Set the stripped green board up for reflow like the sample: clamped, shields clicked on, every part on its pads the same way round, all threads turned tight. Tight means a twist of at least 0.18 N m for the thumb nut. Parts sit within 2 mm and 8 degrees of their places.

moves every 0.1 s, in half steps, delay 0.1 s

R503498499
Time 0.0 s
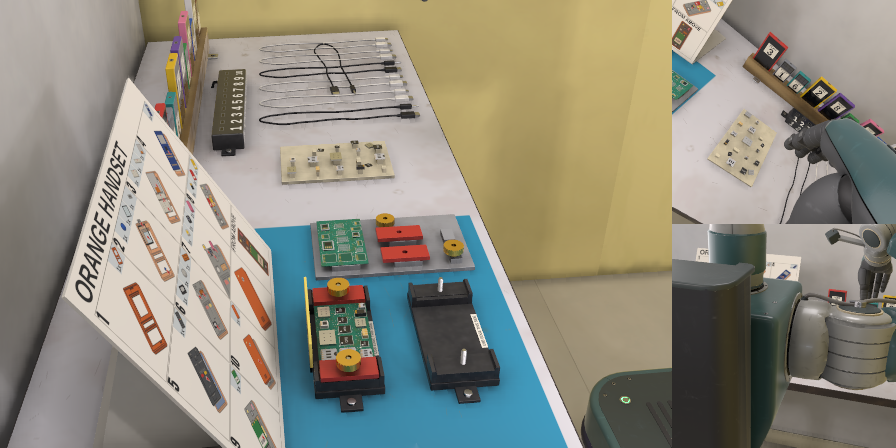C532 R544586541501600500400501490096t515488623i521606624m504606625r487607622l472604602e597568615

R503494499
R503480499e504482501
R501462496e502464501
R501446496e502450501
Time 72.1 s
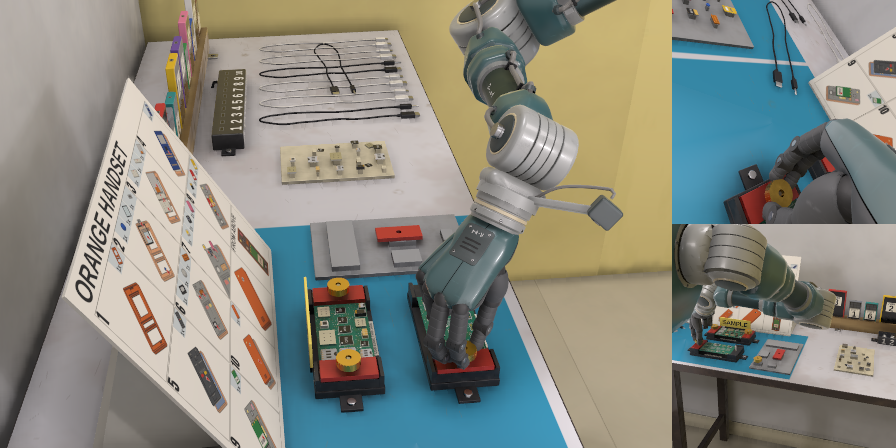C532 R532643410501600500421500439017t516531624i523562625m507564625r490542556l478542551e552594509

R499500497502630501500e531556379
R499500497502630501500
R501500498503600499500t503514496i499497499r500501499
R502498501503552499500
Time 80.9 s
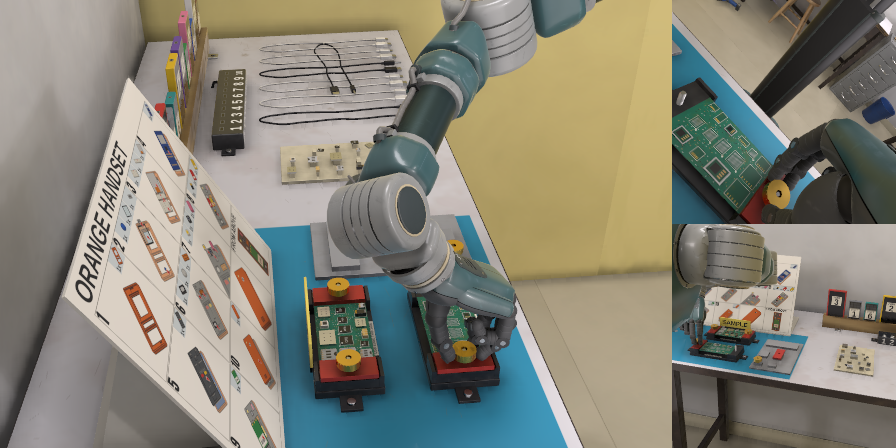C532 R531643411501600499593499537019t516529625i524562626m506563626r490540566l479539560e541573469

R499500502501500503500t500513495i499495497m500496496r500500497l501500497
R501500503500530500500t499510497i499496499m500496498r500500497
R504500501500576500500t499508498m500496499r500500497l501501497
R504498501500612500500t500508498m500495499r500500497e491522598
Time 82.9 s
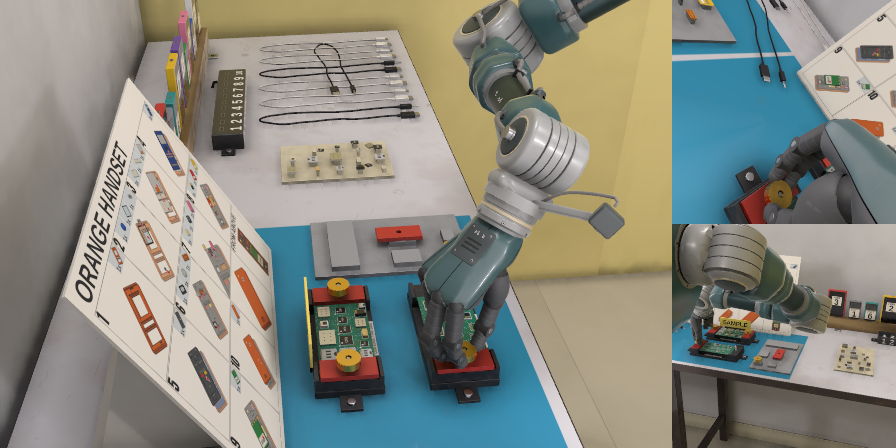C532 R532643410501600499414500450017t515530624i524561625m506564625r490543556l478542551e552595509

R499500497502630501500e529552378
R498500499502628501500
R501498498504594500500
R503498499504548500500t502514496i499497500
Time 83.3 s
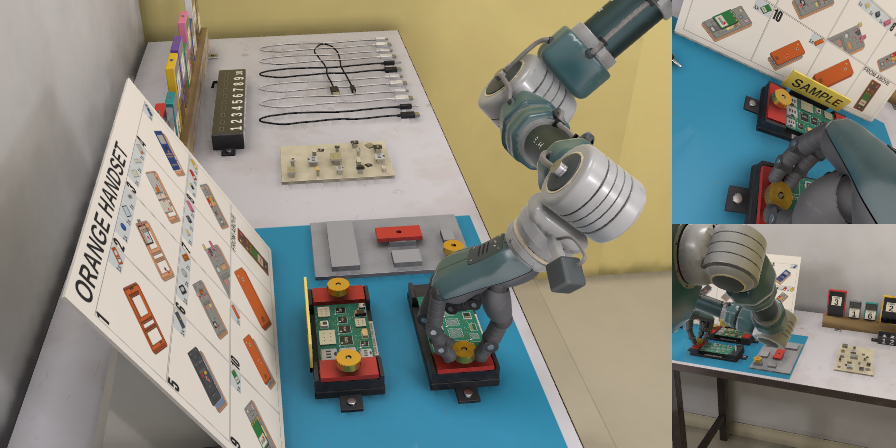C532 R531643410500600499406500534017t514529624i524560624m506563625r490543556l478542551e559606487

hold
hold
R503500499500498500500t502511497i500498499m500495498
Rt501505499i500499499m500498499
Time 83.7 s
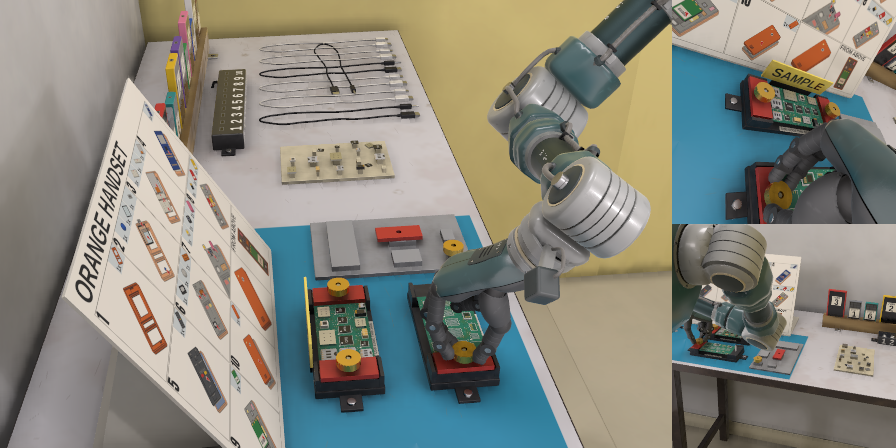C532 R531643410500600500410500544017t515530624i524561625m505563625r490543556l478542551e561608481

R503500499500496500500t500499500i500501500m500501500
R503498499501488498500
R501500498501448498500t500498500i500502500m500501500e478482549
R503500499500404500500t500498500i500502500m500502500
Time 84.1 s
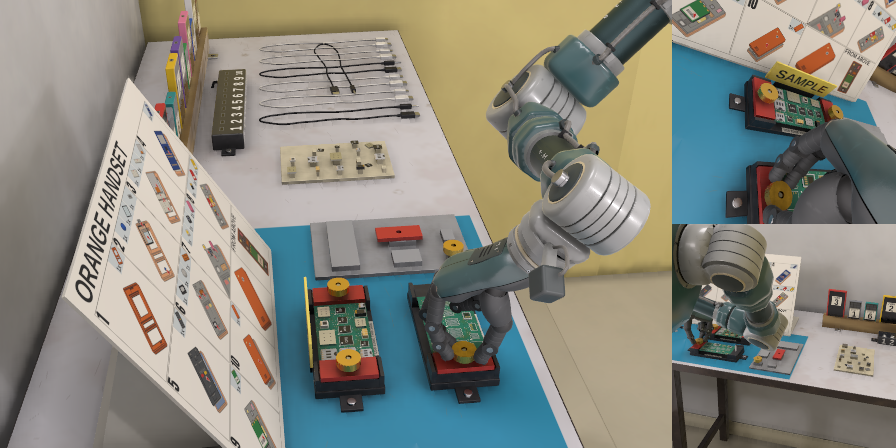C532 R531643410500600500408500538020t514528624i524562625m505565625r490543556l478542551e561608482

R504500501501378503500t500496500i500504500m500504500e462452618
R506500502500372500500t500495500i500507500m500504500r500498503l500498504
R506500502500370500500m501503500r500498506l500499503e468430608
R504498501500372500500t500499500r500500505l501498506
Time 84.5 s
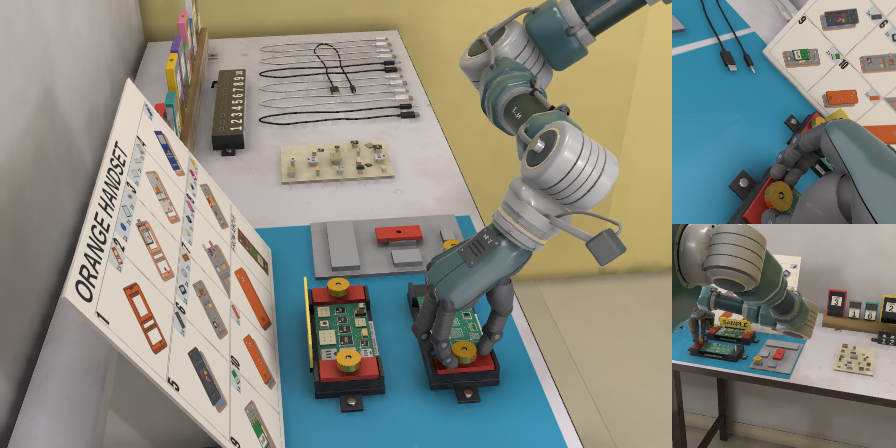C532 R531643410500600501409501458030t515524624i524567625m506569625r490542558l478541552e554599501

R504496501498384499500r500500503l501499503
R503498499498396499500m500501500r500500502l500500502e464416535
R503498499498406499500r500500502l500500502
R500498500498414499500r500500502
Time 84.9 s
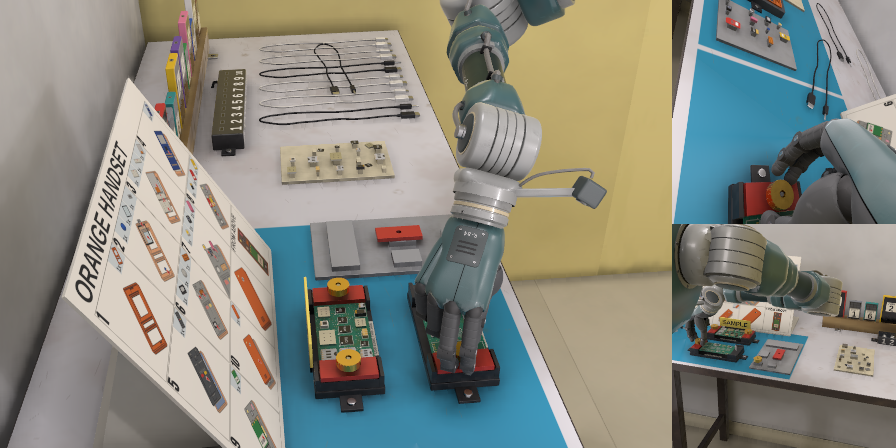C532 R532643411500600501465501406032t515523624i524570625m506570625r490541562l478540556e548584514

R500498500498420499500r500500502
R500498500500422500500l500500502
R501498498500418500500r500499501
R501498498500414500500r500499501l501500501e501532453
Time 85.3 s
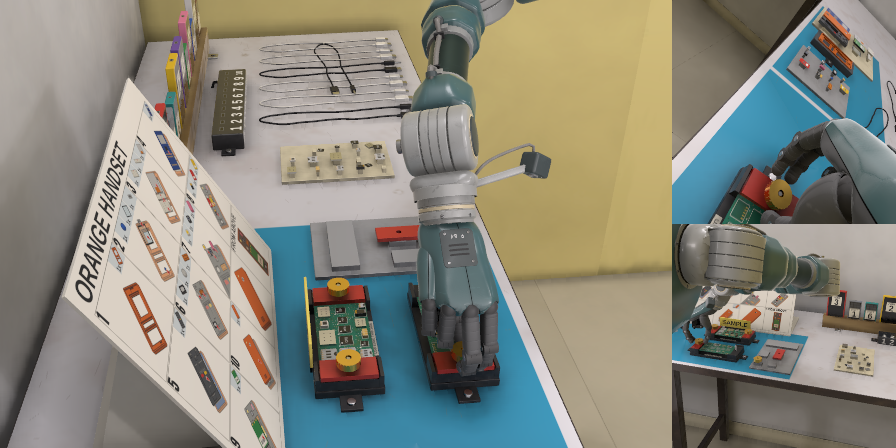C532 R532643411500600501520501402032t515523624i524570625m506570625r490541565l478539559e542574512

R503498499498408499500r500499501e503542439
R502500501500394500500
R500500500500380500500
R501500498502372501500
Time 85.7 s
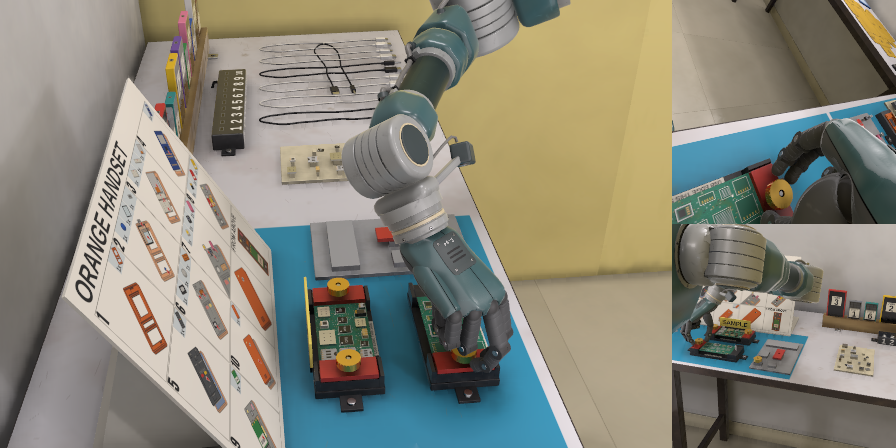C532 R531643411500600500577500436032t515523624i524570625m506570625r490540566l479539559e542579500

R501500498502372501500t500503500i500498500m500497500e496474369
R501498498501372503500t500508500i500493500m500491500
R500498500501382503500t500511500i500490500m500488500
R500498500501426503500t500501500i500500501m500499500
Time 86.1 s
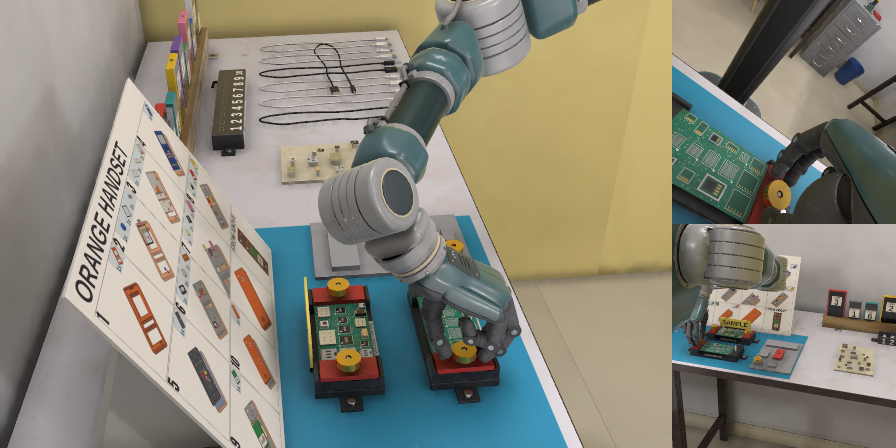C532 R531643411501600499598500519023t515528624i524566625m506565625r490540566l479539559e541576476

Rt501507498i499500500m500500499r500500499l500500499
Rt500517494i499497498m500496496r500500497l500500497
R501500503502512501500t502523492i499491497m499491496
R504500501502556501500t502518494i499494498r500500497e493506538
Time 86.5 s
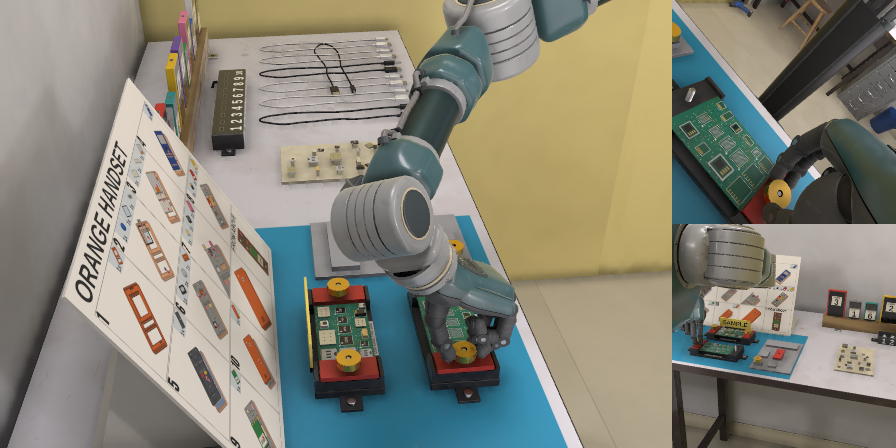C532 R531643411500600499592500539018t515531624i523563625m506564624r490540564l479539558e542574468

R504500501502600501500t502519493i499494498m500490496r500500497l501501498
R504500501500624500500m500491496l501501498
R504500501500630500500t502521493i499491498m500489496r500500497l501501498e501526627
R504498500499630502500i499492498l500500498
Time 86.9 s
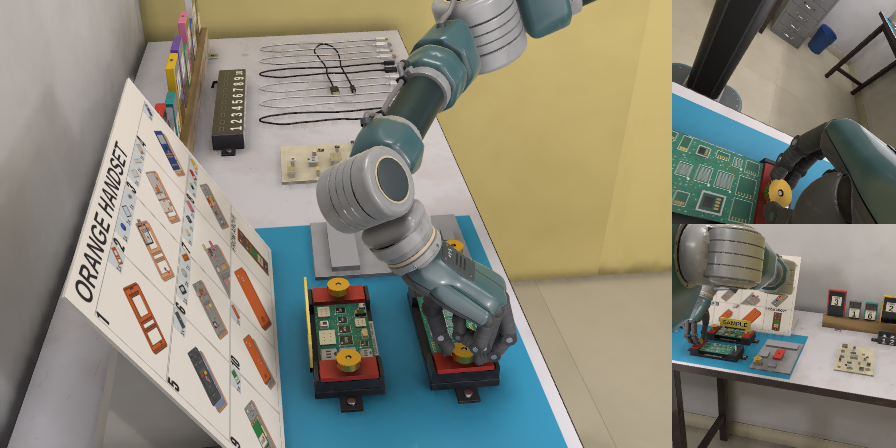C532 R531643411500600500597500474017t516531623i523562624m506564624r490540561l479540555e541577481

R504498500499628502500r500501497l500500498
R505498498498616499500e518506602
R503498497498602499500l500501498
R503498497498592499500
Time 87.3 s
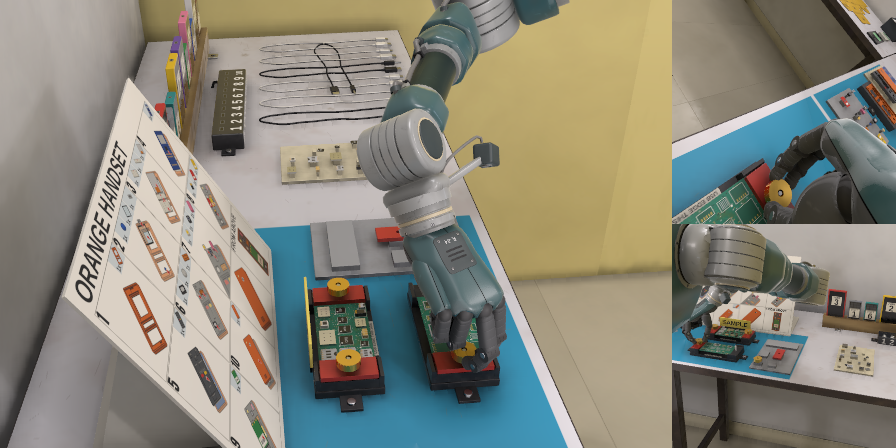C532 R531643411500600501546501411017t515531624i524562625m506564625r490541558l479540553e543580504

R503498497497588501500r499501499e514502546
R503500497497586501500t502516495i499495498m500491497l500501499
R504500495500584500500t502517494i499494498m500490496r500501499
R504500495500588500500t502520493i498492497m500489495r500501499
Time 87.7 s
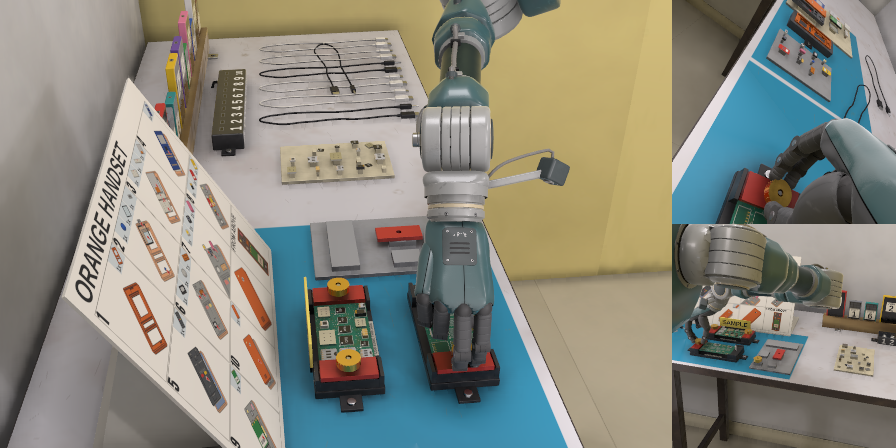C532 R532643411500600500488500401017t515531624i524562625m506564625r490542557l478542551e546580514

R502500494500594500500t503521492m499488495
R500500496499604502500t505522492r500501499
R500500496500616500500i499493498
R498500495500626500500
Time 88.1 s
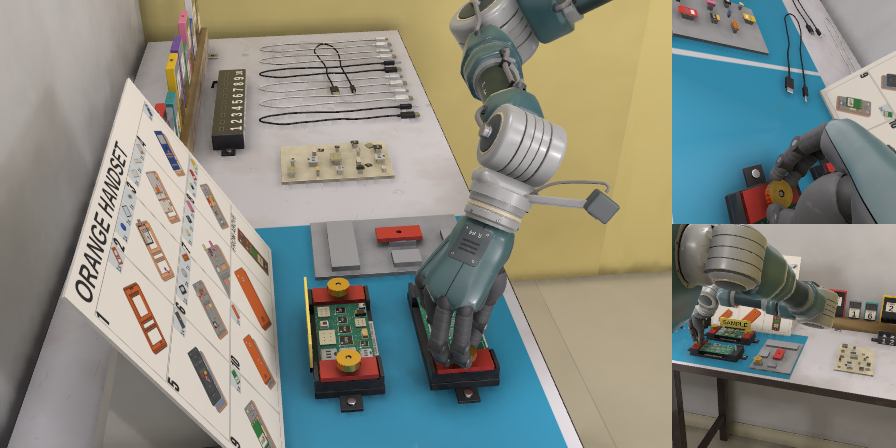C532 R532643410500600500429500429017t512531623i523562624m506564625r490543556l478542551e551591512

R497498497500630500500
R496498499502630501500t511522492e532554381
R496498499502630501500
R500498496502604501500t515522492
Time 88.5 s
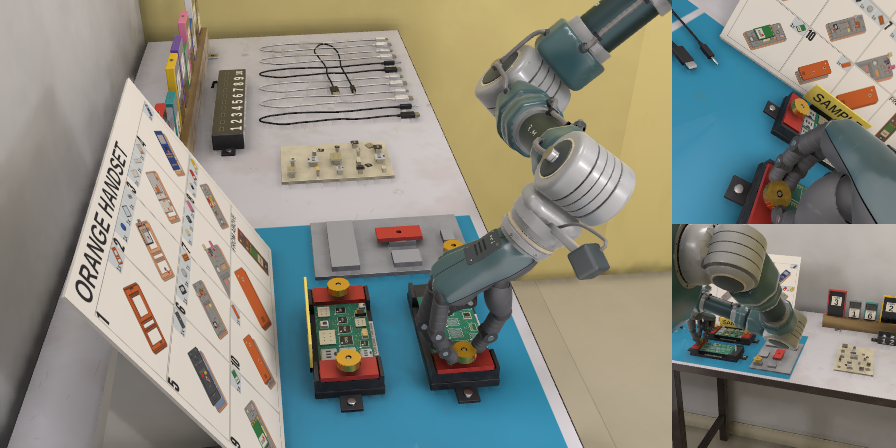C532 R531643411501600499400501510015t507532623i524561624m506561624r490543556l478542551e559606494

R502498494502558501500t518523492i498492497m500494497
hold
R499496491t520521493i498490497m500495499
hold
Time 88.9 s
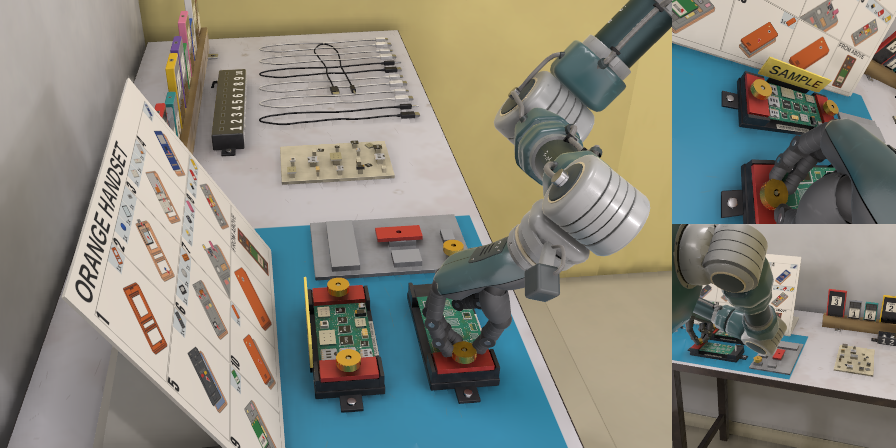C532 R531643411500600500410500545012t506534622i524562624m506559623r490543556l478542551e563610481

Rt513516495i498492497m500496498
R498498488500498500500t505506499i499497499m500499499
Rt500500499i500501500m500500499
R499496491501496498500t501499500m500501500
R501498492501488498500t503499500i501503500m500502500
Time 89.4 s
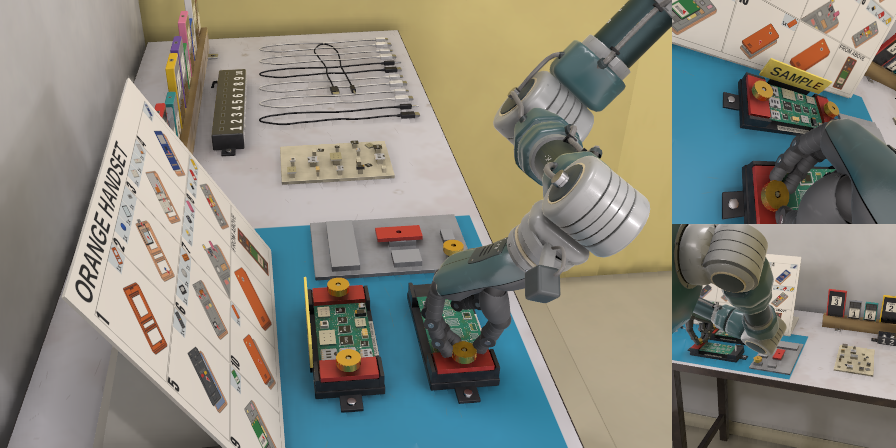C532 R531643411499600500410499544014t503532622i523562625m506560623r490543556l478542551e563610481

R502498494501448498500t503499500i500503500m500502499e478482549
R503500497500404500500t504495500i500506500m500505499r500499501l500499501
R504500500500378500500t508494501m500506500r500499502e459454619
R506502502502372501500t511499502i500499501m501505502r500498510l501497509
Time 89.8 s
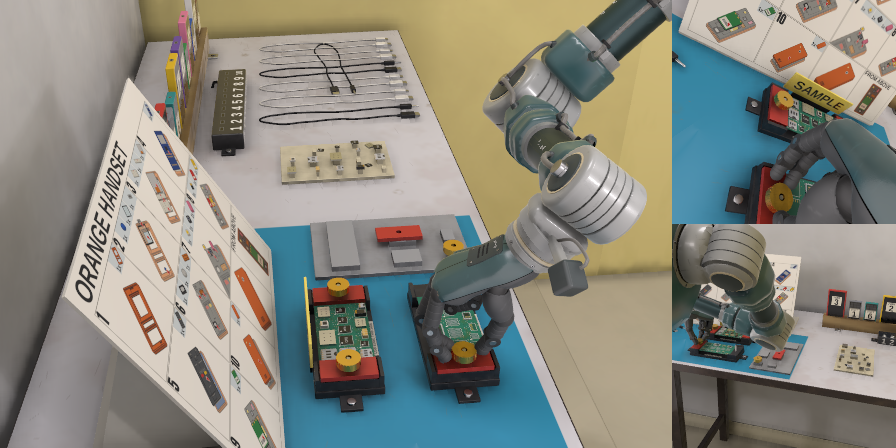C532 R531643409500600500401500513024t505527623i524566625m506565623r490543556l478542551e559606489

R506500502503370499500t508499502i500491501m500504502
R506500500500378500500t504500501i500495501m500502501e470430587
R504498500498422499500t501513498i499497499m500494499r500500501l500500501
Rt502524493i499494496m500488496r500500497l500500497
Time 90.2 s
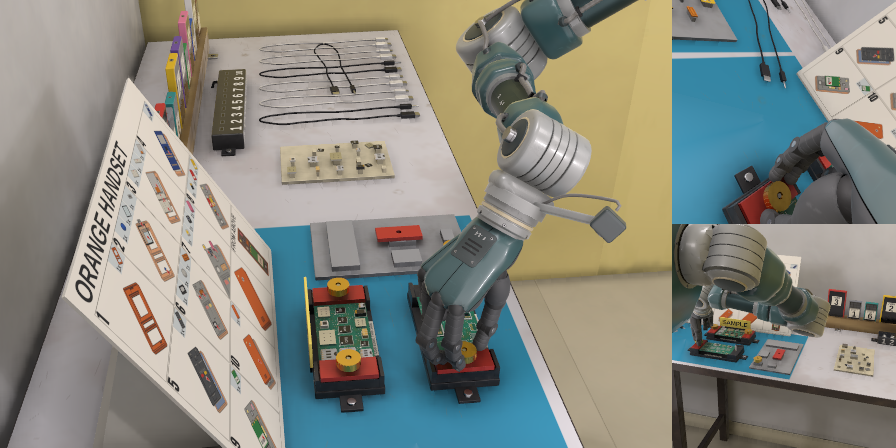C532 R531643410500600501426500433027t515524625i524562626m506570625r490540565l479539559e553595510

Rt502529489i498490495m500485495l501500497
R501498496500510500500t502522492m500491497r500500497
R500498496500550500500t502523492i499490497m499490497r500500497l501501497
R498498495500596500500
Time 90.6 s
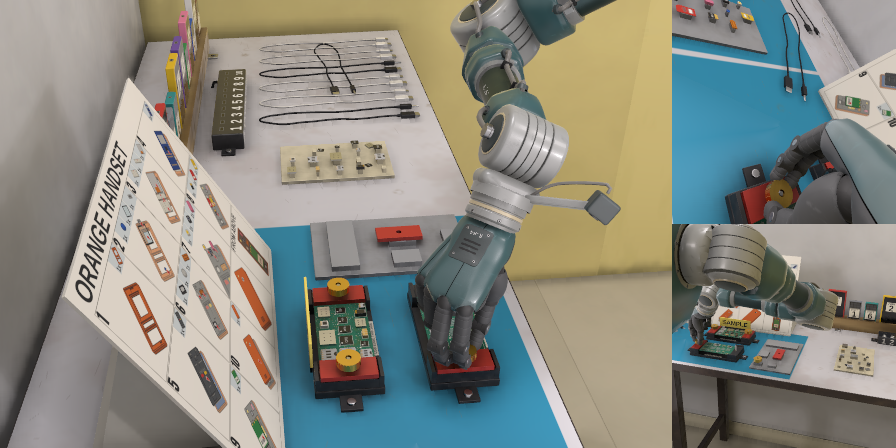C532 R532643411500600500434500425017t515532623i523562624m507564624r490540562l479539557e552592512

R497500497500622500500t504525491i499489497m499488496r500500497e531564407
R496498499500630500500t508525490m500487495r500501497l500500498
R494498500502632501500e534546378
R495498502502624501500t515525491i497493497m499486494r500501498l500500498
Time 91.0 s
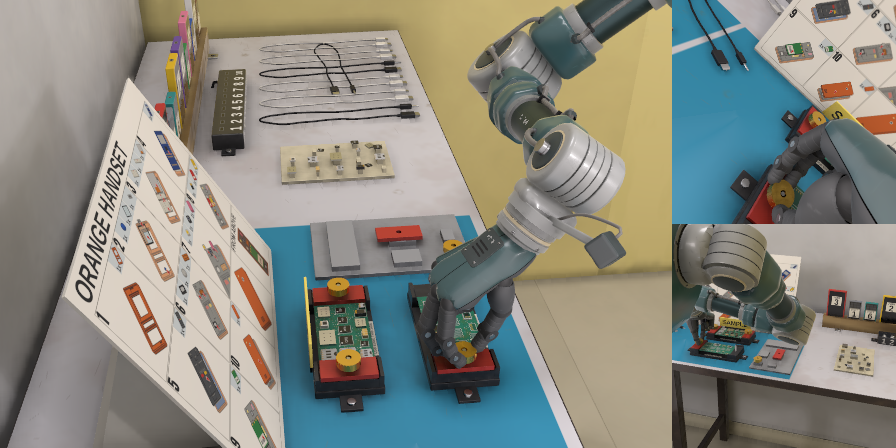C532 R532643410501600499401501487014t506532623i524558624m506565625r490541559l479540554e558604497

R499498504502582501500t518525491r499501498l500501498
R500496506502538501500t521526491i498496498
Rt511526489i499494498m499481492r499501499
Rt496518492i499494498m500485494r500501499l500501499
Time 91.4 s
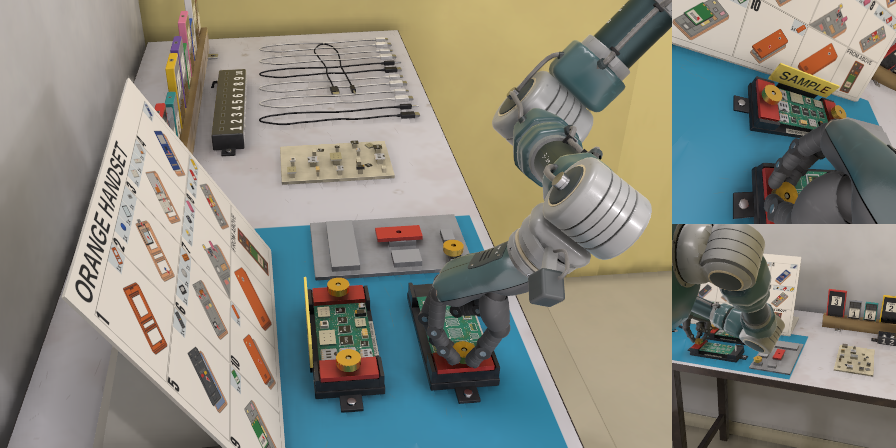C532 R531643408500600499410500543005t522541621i523555623m506565625r490542557l479541551e563609480

Rt494508497i499493498m500488496
Rt495504499i499495499m500491497r500501500l500501500
Rt492492503i500503500m500499499r500500503l500500503
Rt490477506i501512501m500508500r500498509l501498507
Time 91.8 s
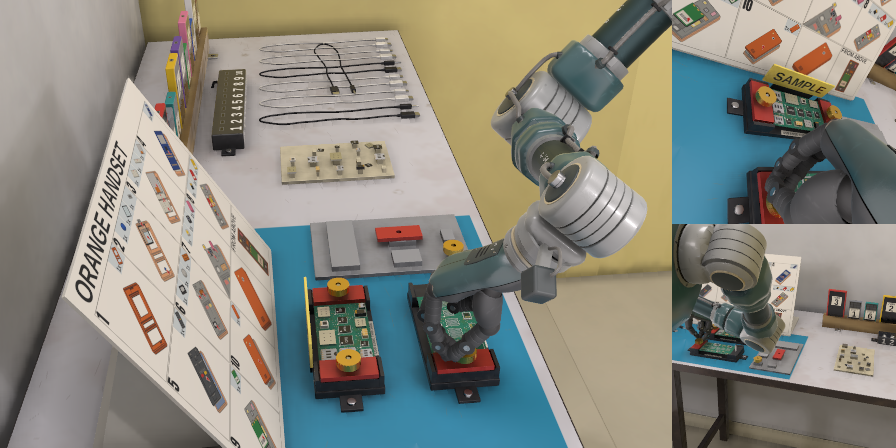C532 R530642409499600499410500544000t526550618i523558624m506561624r490543556l478542551e563609480

Rt489472506i501514501m500511501r500499506l501498505
Rt488468506m500511501r500499503l500499502
Rt486471504m500505501r500500502l500500502
Rt491482501
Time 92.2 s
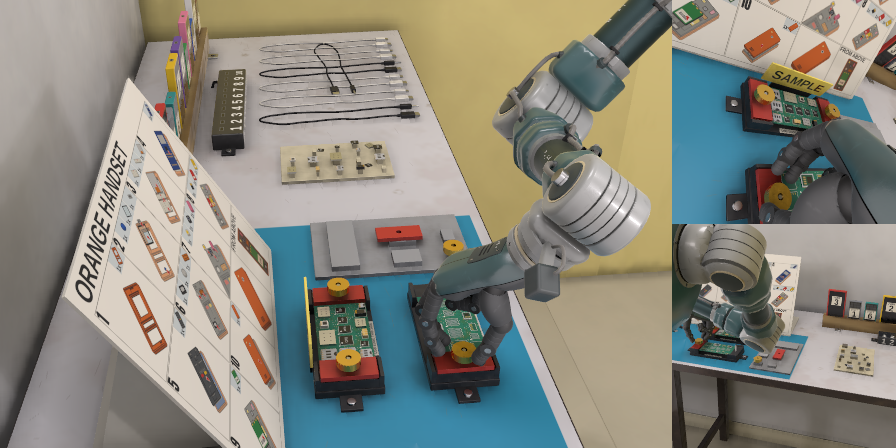C532 R531642410500600500410500544034t516523624i524571625m506572625r490541563l478540556e563609480

Rt499499500r500500502
R501502498500478500500t503507500r500500502l500500501
R503500499500438500500r500499501e476482561
R503500503502406501500r500499501
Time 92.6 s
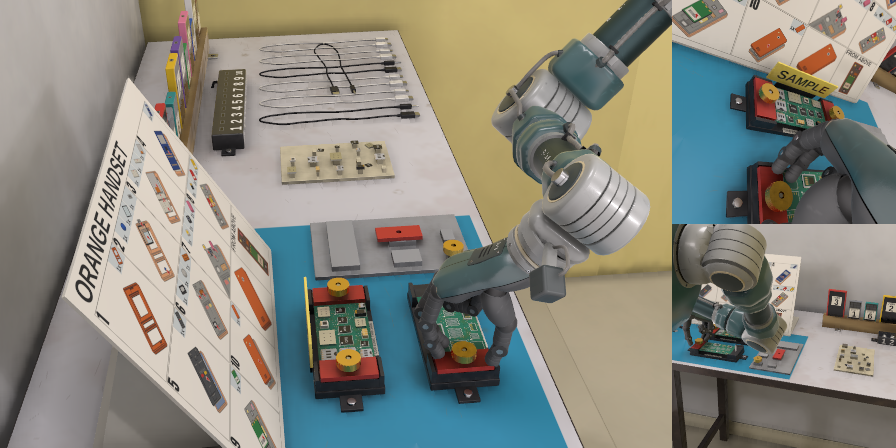C532 R531643410500600500406500535039t513518624i524572625m506573625r490541565l478540559e563609482

R503500503502394501500t501502500l501499501
R504500501500392500500e470454602
R504498500498392499500
R503498499498392499500
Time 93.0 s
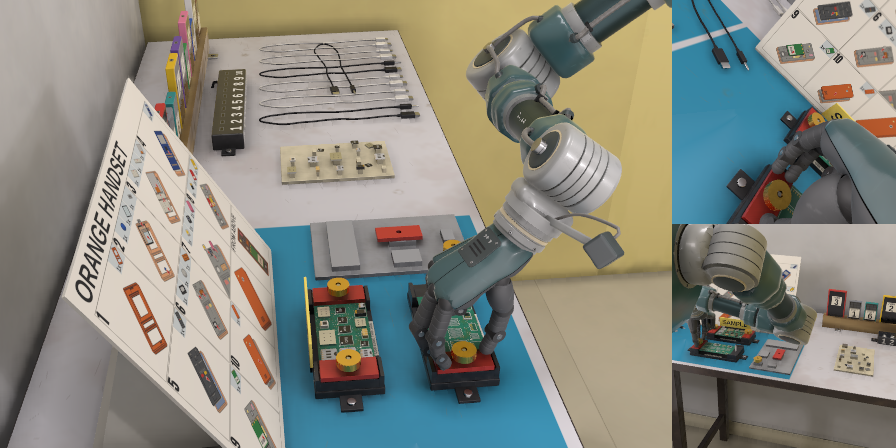C532 R531643411500600501406500465037t515521624i524572625m506573625r490540566l479539560e556602500

R503498499500392500500e471430568
R503498499500396500500
R501496498498402499500
R501498498498416499500
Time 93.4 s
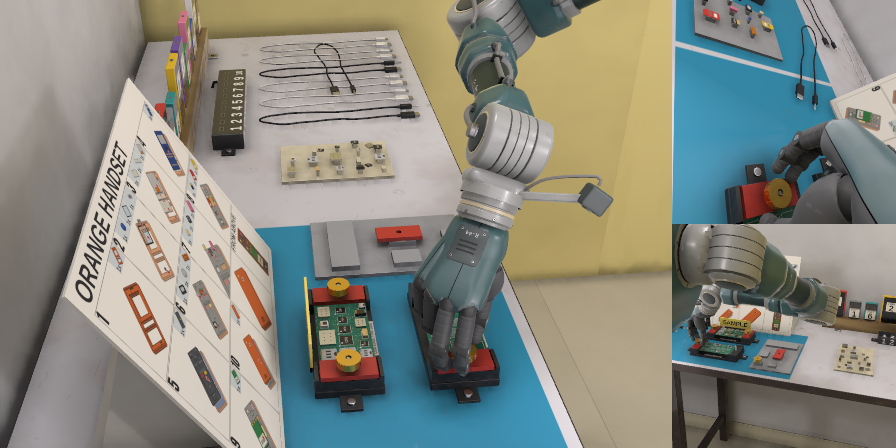C532 R532643411500600501454501411037t515521624i524572625m506573625r490540566l479539560e550589514

R499496497498450499500
R501498498498484499500
R503498499498502499500
R503498499500506500500
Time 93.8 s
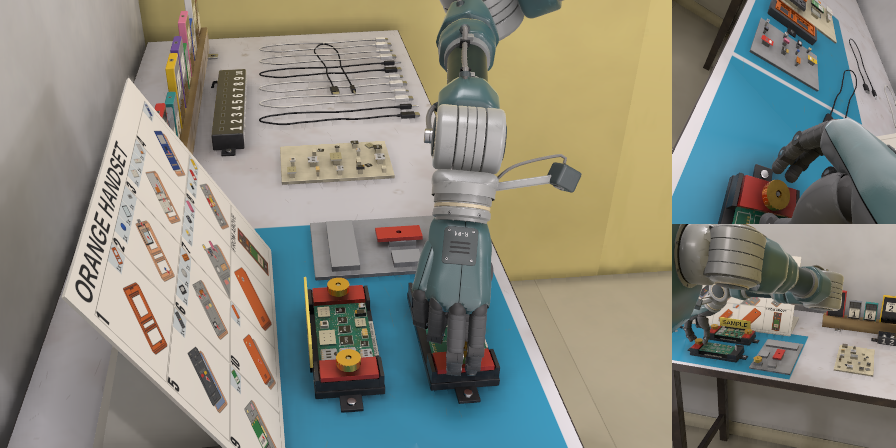C532 R531643411500600500482500402037t515521624i524572625m506573625r490540566l479539560e546581515

hold
hold
hold
R503502499500468500500e486474492
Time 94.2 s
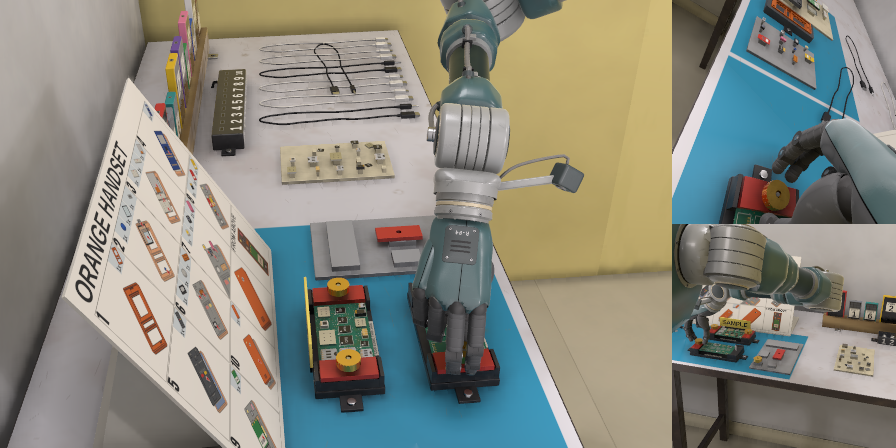C532 R531643411500600500480500402037t515521624i524572625m506573625r490540566l479539560e547581515

R503502499502438501500
R498500499499420502500
R501500498500414500500
R501500498500412500500t500501500i500499500m500498500
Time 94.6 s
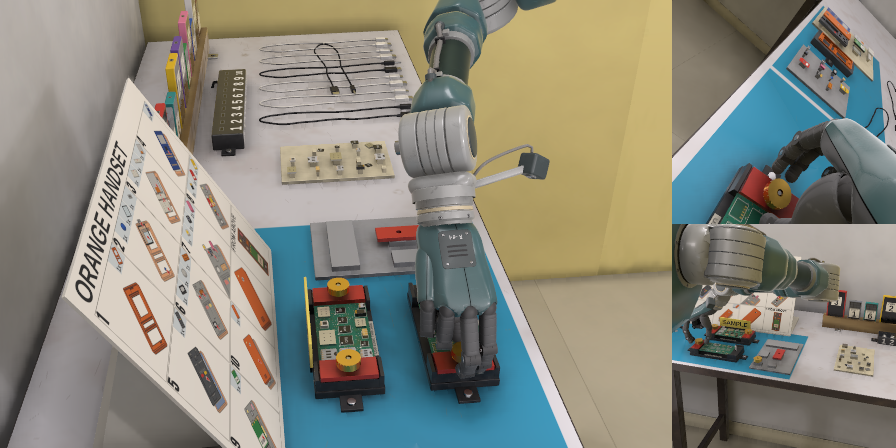C532 R531644411500600500520500402037t515521624i524572625m506573625r490540566l479539560e544577512

R503498497498434499500t500507500i500493500m500493500
R505500498498468499500t500512500i500488500m500488500
Rt500512500i500488500m500488500
Rt501504499i499498499m500497499
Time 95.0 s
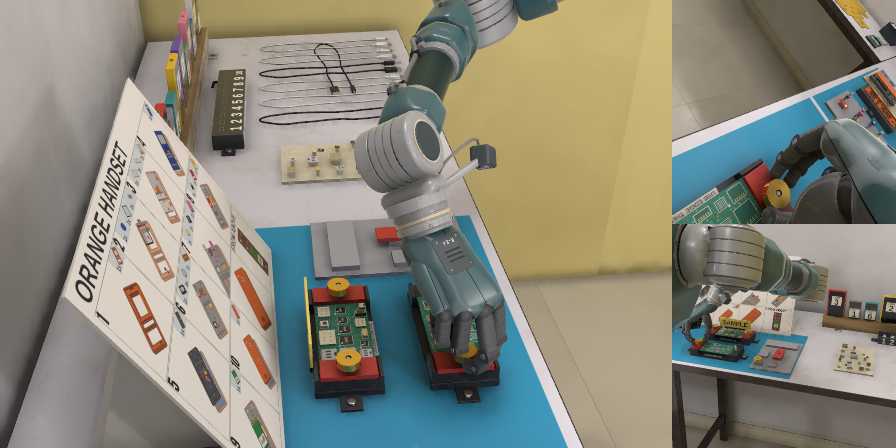C532 R531643411500600499555499416021t515528625i524564626m506564626r490540566l479539560e542578504

R503500499t502511496i499497498m500496497r500500498l500501498
Rt503520493i498493497m500492495r500500497l501500497
Rt503522492i498491497m499489495l501500497
Rt502522492i498489497m499488495r500500497l501500497
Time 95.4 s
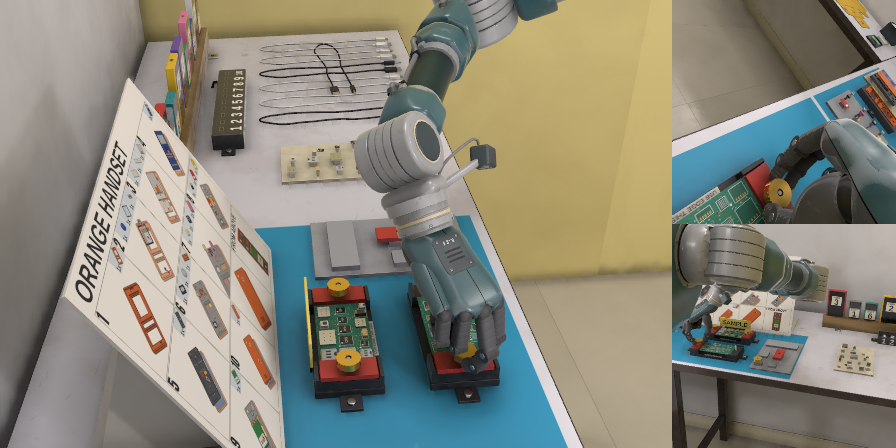C532 R531644411500600500554500416018t515531624i524563625m506564625r490540564l479539557e542578504

Rr500500497
Rt501515496i499493498m500492497r500500497l500500498
R501498498502502501500r500500497l500500498
R501498498502504501500l500500498
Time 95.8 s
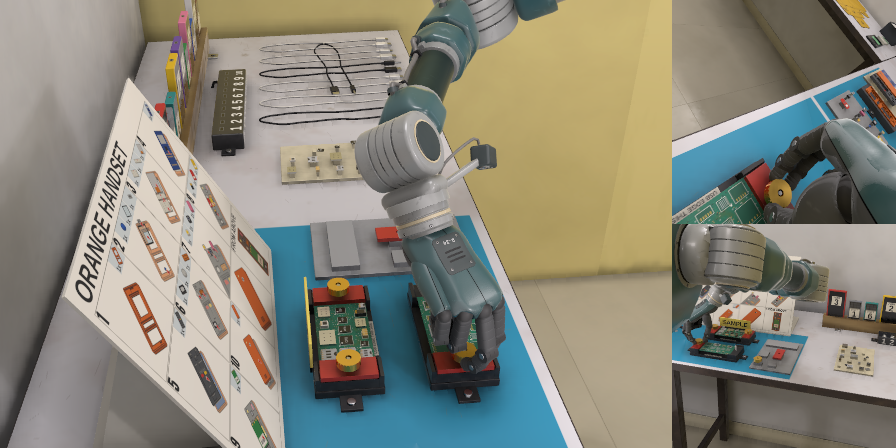C532 R531644411500600500554500416017t515530624i523562625m506563625r490540561l479539555e542578504

R501498498500524500500r500501497l500501498e500492517
R501498498500550500500
R501498498499568502500
R501500496499572502500t504516495m500492497r499501499l500501499
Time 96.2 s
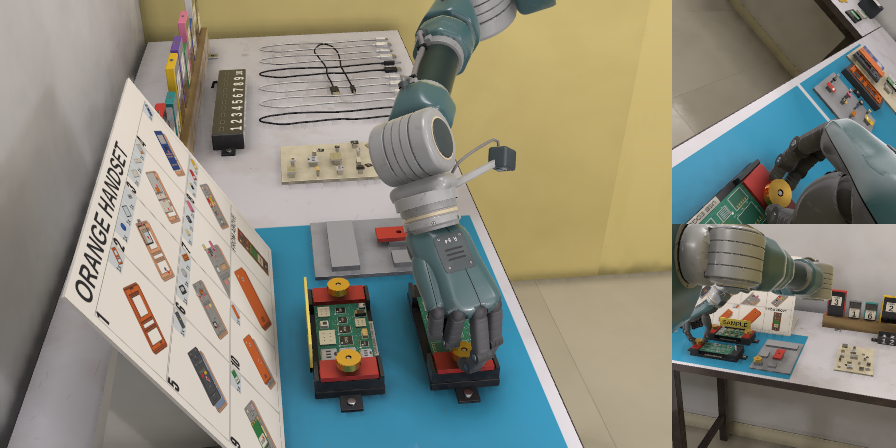C532 R531643411500600501534500406017t512531624i524562625m506563625r490541558l479540552e542577507

R501500496500574500500t506518494i498492497m500490496
R501500496500574500500t509521493i498491497m500489496r500501499l500501499
R503498497498554499500t509522492i498489496r500501499l500501499
R505498498498526499500t511522492
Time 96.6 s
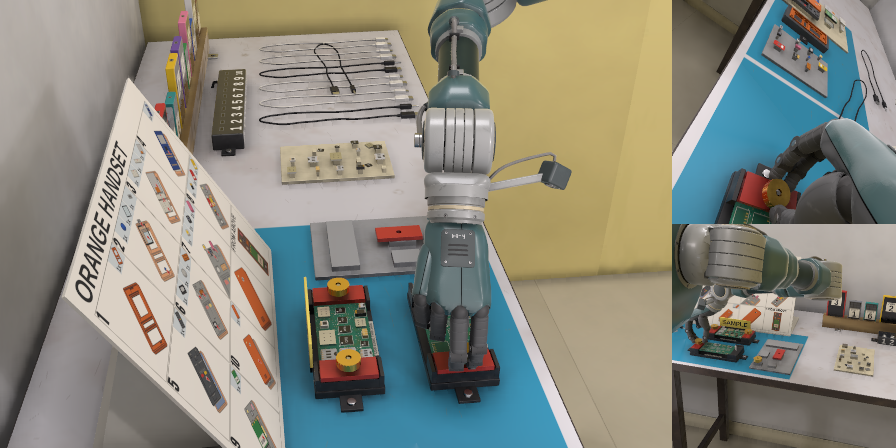C532 R531644411500600500486500401015t509532623i524562625m506561625r490541557l478541551e543575513

Rr500502499
Rt513521492
hold
Rt514528489i497485495m499489495
Rt515533485i496482493m499486493
R506498496500506500500t515534484
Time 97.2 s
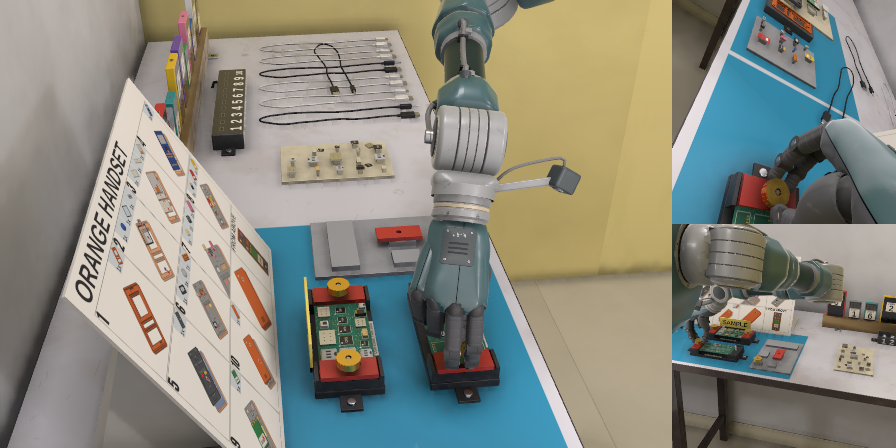C532 R531644411500600500480500402014t509533623i524562625m506560624r490543556l478542551e544577515

R506498496500522500500t516535483i496479492m500486493
R506498496500538500500m500487494
R506498496501544498500t517535483
R506498496501546498500t518535483
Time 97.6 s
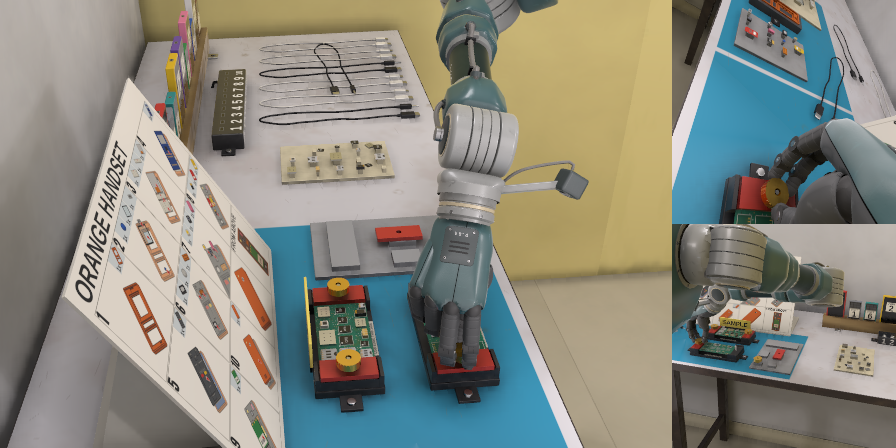C532 R531644411500600499468499405011t508533623i525561625m505557623r490543556l478542551e546580515

R506498496503546499500t520535483i495479491
R506498496502542501500
R513498494500526500500t521532484i494478490m501493497
Rt511530486i493482493m501495498
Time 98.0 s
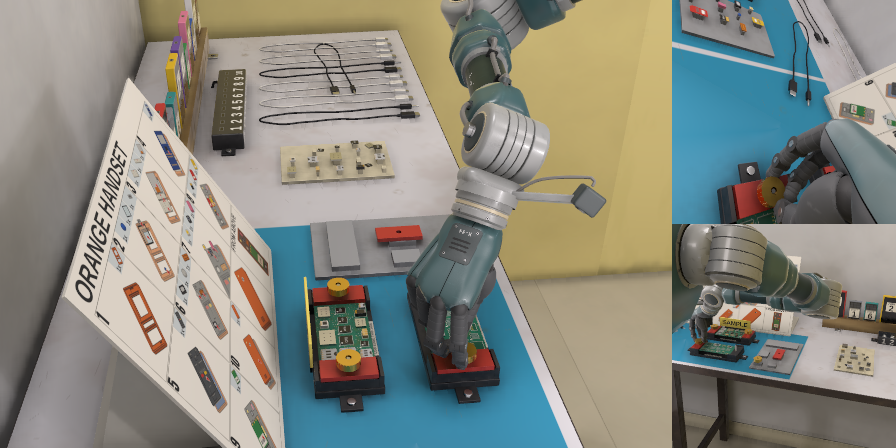C532 R530644412500600500441500419002t508538622i528561625m505549620r490543556l478542551e549586514

Rt510528488
Rt510525490i496481494m500496499
Rt511520492i496482494
R515500489t511514495i497485495m499500500r500499501l500499501
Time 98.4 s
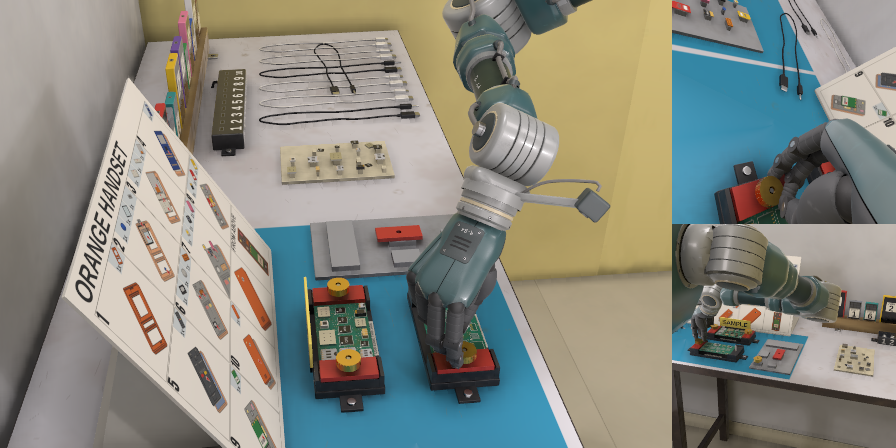C532 R530643412499600500437499423000t506543621i525562626m506549621r490543556l478542551e549588514

Rt509498501i498497498m501511503r500498504l500499503
Rt507482503i499507499m501519504r500499506l500499505
Rt507480503i499510499m500517504r500498506l501498505
Rt509481502i500511500m500519502r500499503l501499503
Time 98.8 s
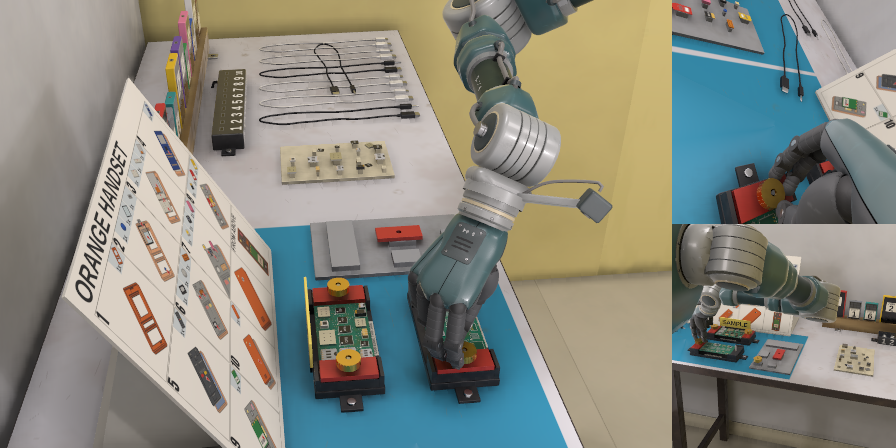C532 R530643411499600500437499422016t506532623i524565625m507562624r490542560l478541554e549588513

Rt510488501i499506500m500509501r500500502l500500502
Rt504497500i499501500r500500502l500500502
Rt501502500m500499500
Ri500499500m500499500r500500502
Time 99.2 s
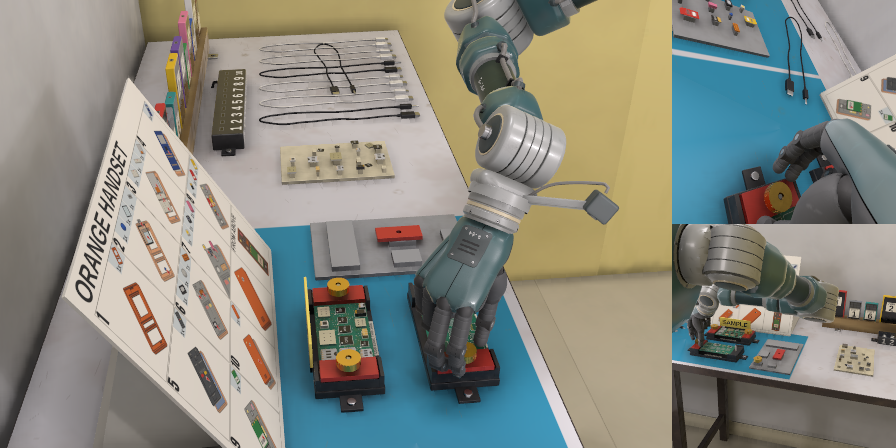C532 R531643410500600500437500422040t517518624i523573625m507573625r490541564l478540558e549588513

Rt499502500r500500502l501500501
hold
Rl500500501
hold
R503500499500488500500e492484503
R504500500503454499500
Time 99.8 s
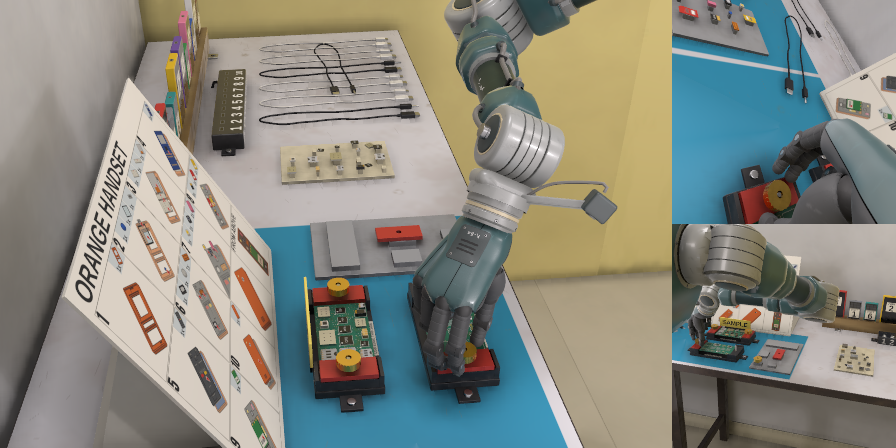C532 R531643410500600500437500422037t515521624i523572625m506572625r490541566l478539559e549588513

R502500501502422501500
R500498500500414500500
R501498498498418499500m500499500
R501498496498440499500t500506500i500495500m500494500e477448482
